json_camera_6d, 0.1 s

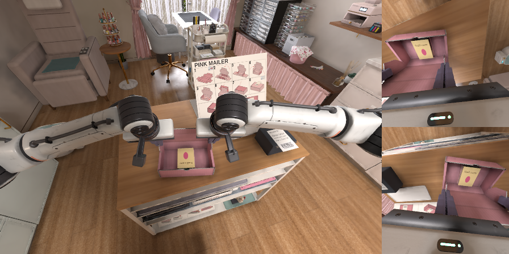R 77 47 559, -2 31 95, -100 1 -3, 2. L -115 55 552, -2 31 95, -100 8 -5, 2. Base. Head -3 48. Camera 1303, 0 -67 -74
{"right": {"position": [0.077, 0.047, 0.559], "rotation": [0.020, 0.952, -0.307, -1.000, 0.013, -0.026], "gripper": 0.002}, "left": {"position": [-0.115, 0.055, 0.552], "rotation": [0.092, 0.947, -0.306, -0.995, 0.081, -0.051], "gripper": 0.002}, "base": [0.000, 0.000, 0.000], "head": [-0.053, 0.838]}

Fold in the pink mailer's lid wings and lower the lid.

{"right": {"position": [0.077, 0.065, 0.559], "rotation": [0.016, 0.985, -0.172, -0.999, 0.011, -0.031], "gripper": 0.000}, "left": {"position": [-0.115, 0.073, 0.551], "rotation": [0.085, 0.983, -0.162, -0.996, 0.077, -0.052], "gripper": 0.000}, "base": [0.000, 0.000, 0.000], "head": [-0.052, 0.838]}
